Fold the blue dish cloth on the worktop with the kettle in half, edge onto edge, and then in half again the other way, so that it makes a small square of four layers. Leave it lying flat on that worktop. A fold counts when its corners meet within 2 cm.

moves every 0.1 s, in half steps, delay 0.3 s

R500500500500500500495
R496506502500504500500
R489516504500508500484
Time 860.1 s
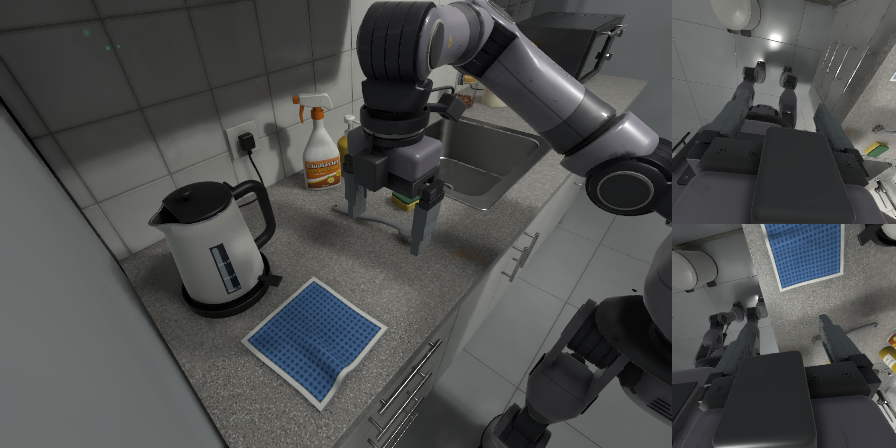C540 R514571329500600500431500572094e555526387 L585565264500600500431500573094e641523219

R480530504500516500500
R469544506500524500489
R464554508500528500500
R460560510500530500490
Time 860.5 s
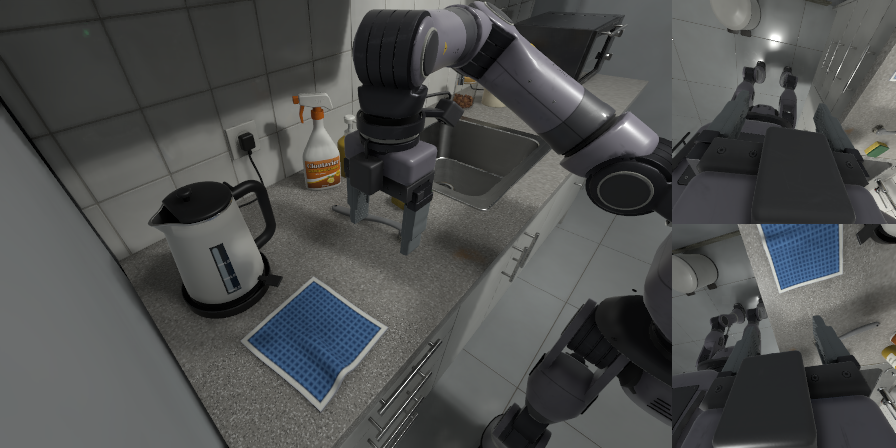C540 R512574330500600500436500577078e554527387 L585565264500600500431500573094e641523219

R459560509500532500500
R459560509500534500492
R459562509498534501500
R457562510499532503496
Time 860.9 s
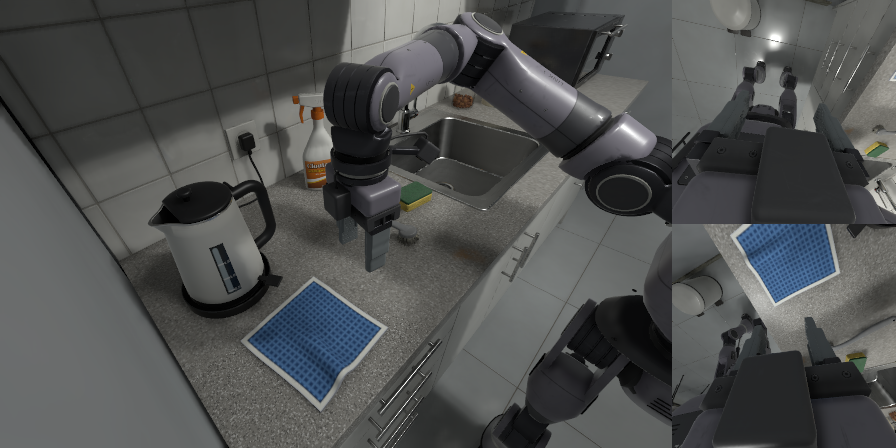C540 R504586332501600500454500589057e551530386 L585565264500600500431500573094e641523219

R459558509501530502500
R463554507500528500500
R469546506500524500500
R476534506500518500500
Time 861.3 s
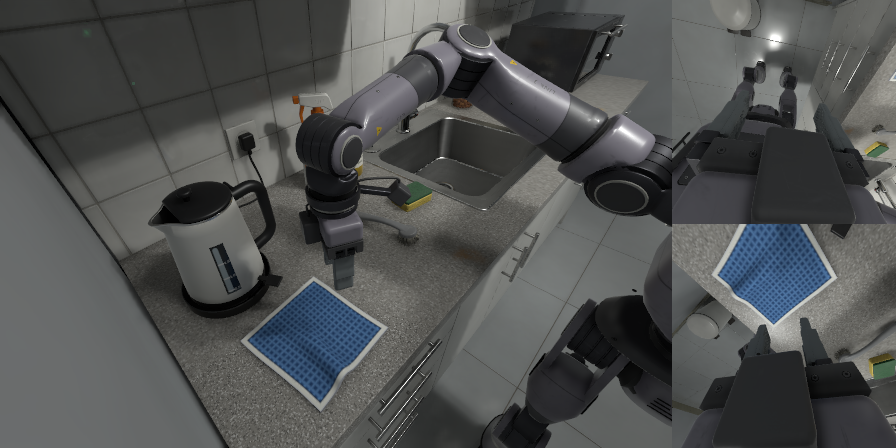C540 R495599334500600500476500597045e547533383 L585565264500600500431500573094e641523219

R486518503498510501500
R496506500498504501500
hold
hold
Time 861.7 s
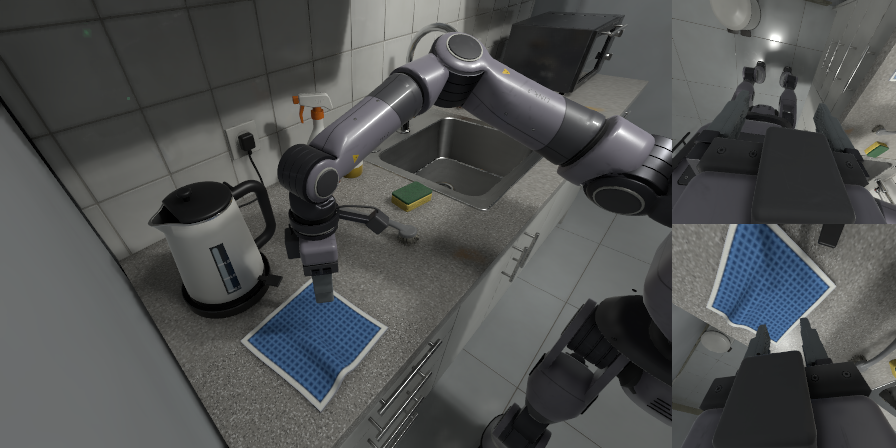C540 R490607335500600500490500600045e544535380 L585565264500600500431500573094e641523219

R499504498
R499518494500502500500
R500538488500506500500
R500560484500508500500
R499574482500508500500
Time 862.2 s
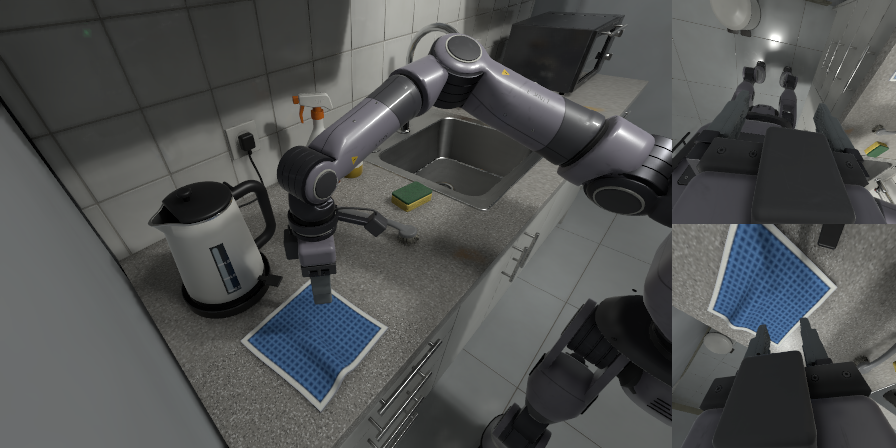C540 R490607335500600500491500600045e543536379 L585565264500600500431500573094e641523219

R500568487500506500500
R501552493
R501526497
R500508500
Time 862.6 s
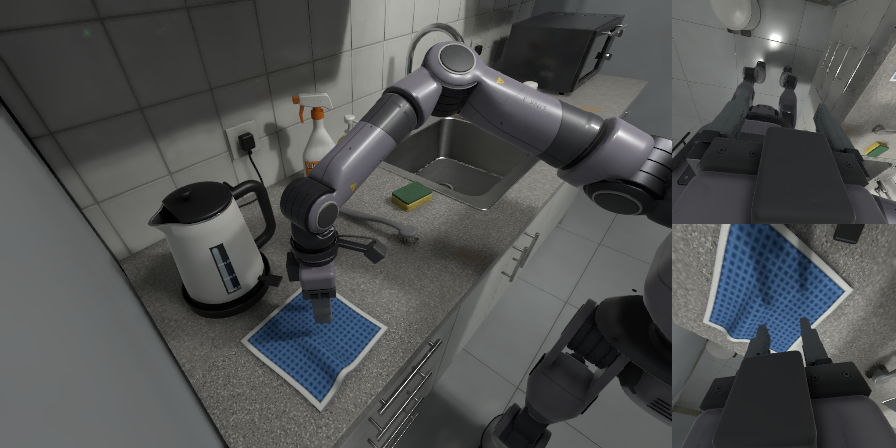C540 R490621332500600500496500600045e540539375 L585565264500600500431500573094e641523219

hold
hold
R500502500
R500504500
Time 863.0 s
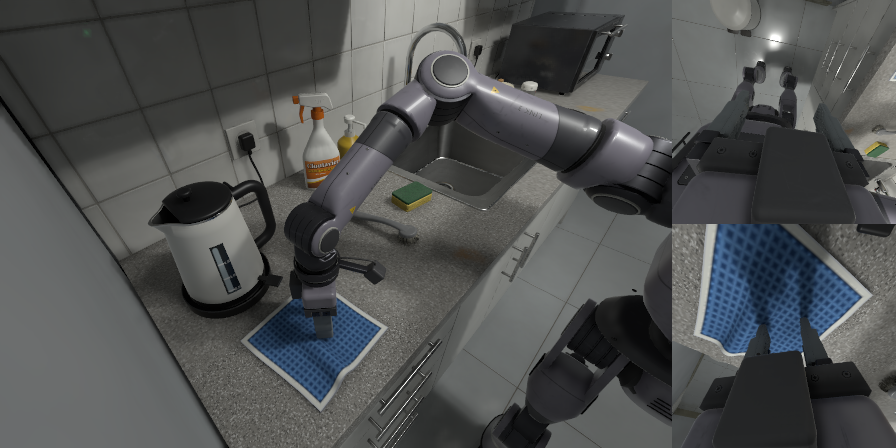C540 R490625331500600500497500600045e539540374 L585565264500600500431500573094e641523219

R500508500
R500508500
R500508500
R500508500
R500510500
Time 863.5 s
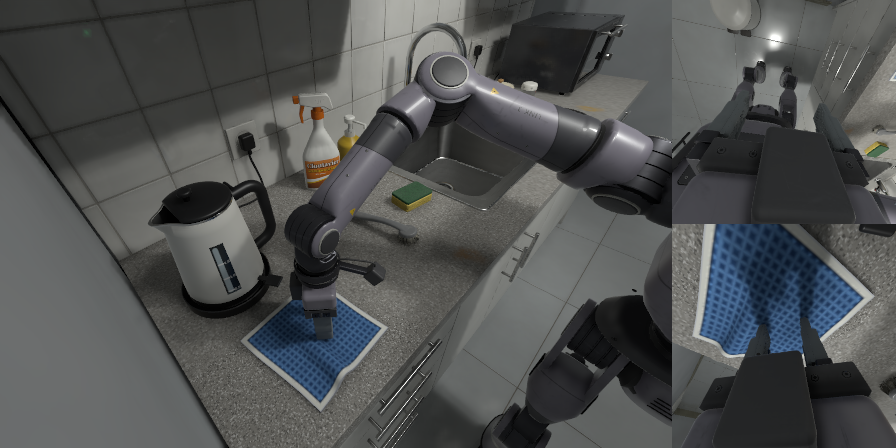C540 R490627331500600500497500600045e539540373 L585565264500600500431500573094e641523219

R500510500500502500500
R500508500
R500508500
R500500500
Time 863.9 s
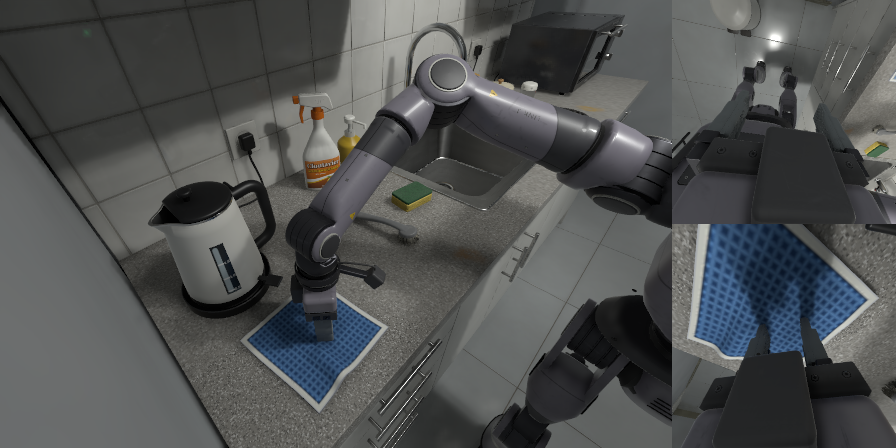C540 R490629331500600500497500600045e538541373 L585565264500600500431500573094e641523219

hold
hold
hold
hold
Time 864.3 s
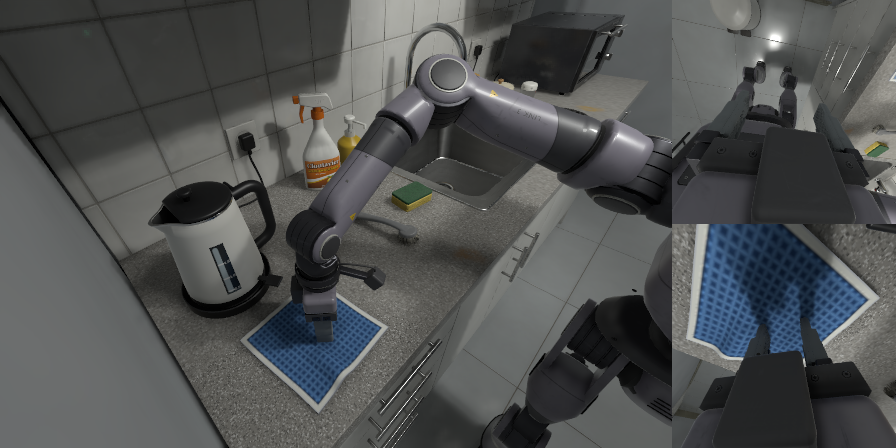C540 R490629331500600500498500600045e538541373 L585565264500600500431500573094e641523219

hold
R514500513
R527500524
R538500532
R541500534
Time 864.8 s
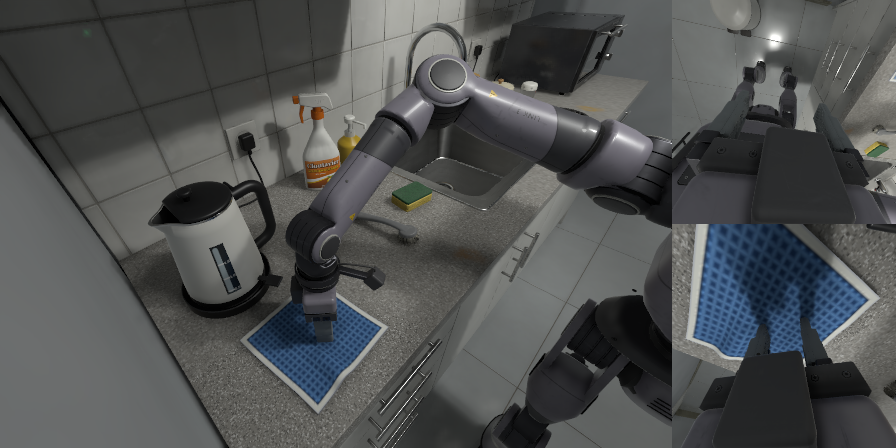C540 R491629332500600500498500600045e539541374 L585565264500600500431500573094e641523219

R544500535501500502500
R545500537
R544500535
R543500533
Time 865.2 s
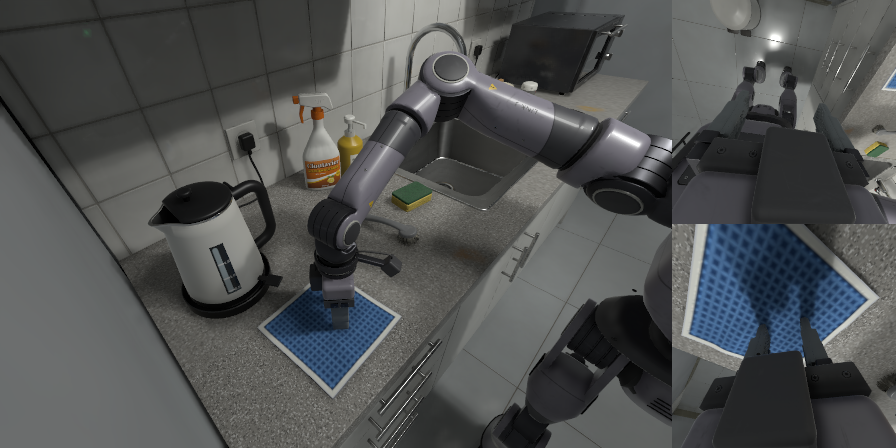C540 R499629339500600500497500600045e545543386 L585565264500600500431500573094e641523219

R542498532
R540490531502500499497
R526466518502502499500
R509444500500508500496e520460496
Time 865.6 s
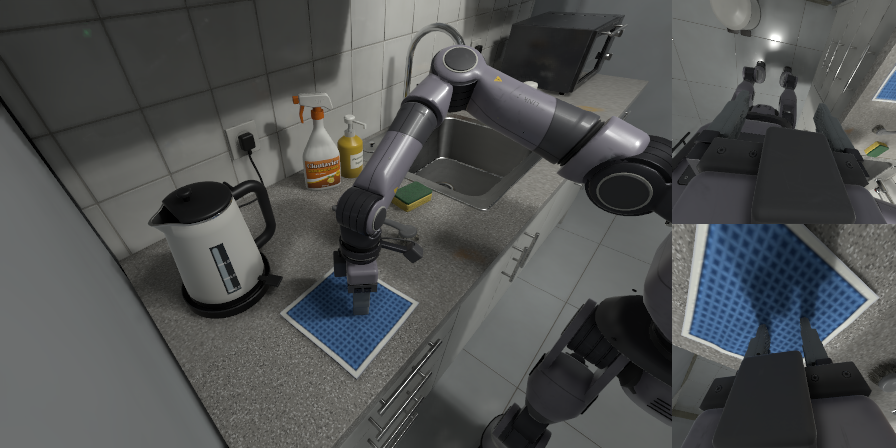C540 R509629345499600500497500600045e552540393 L585565264500600500431500573094e641523219

R500444479499518498500e508472489
R497454465499530498496
R495468457502536499500
R496474455502536499496
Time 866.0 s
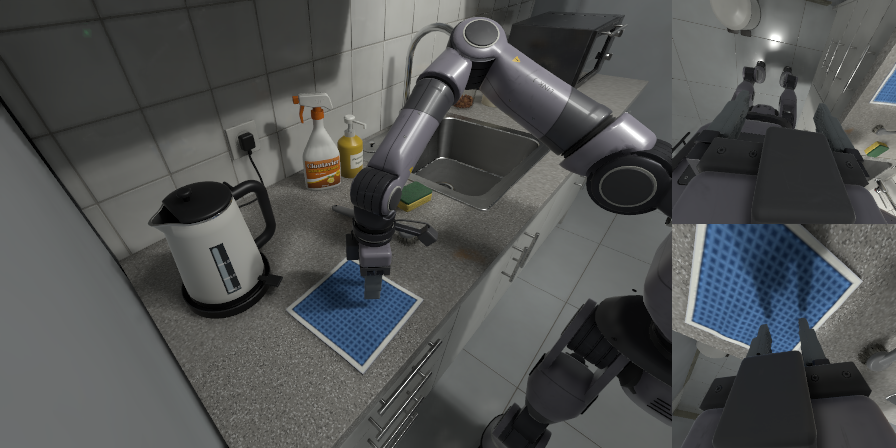C540 R512619346499600500503500600041e556531393 L585565264500600500431500573094e641523219

R496478455500536500500
R495478457498538501496
R497478456498538501500
R497478456500536500497
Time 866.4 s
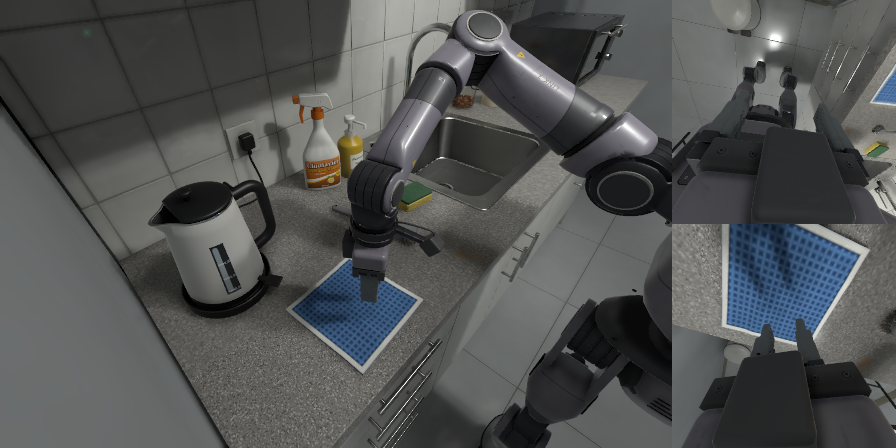C540 R511613337500600501529499596033e553529388 L585565264500600500431500573094e641523219

R497480456500534500500
R496482459497532499500
R496484468497526499500
R497488479500520500500
